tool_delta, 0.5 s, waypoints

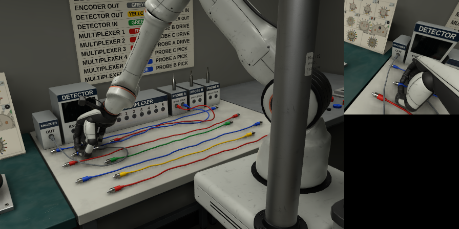R -337 484 972, -34 91 -23, -56 0 83, 0, tips 25 50 154, 26 77 156, 9 62 100, -14 57 89, -30 57 80. Base. Camera 482, -2 34 94, 100 4 0

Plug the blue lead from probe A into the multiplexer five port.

R491500452496502515500t501504499i501496499m500501492r500501493l500502494 B500500500
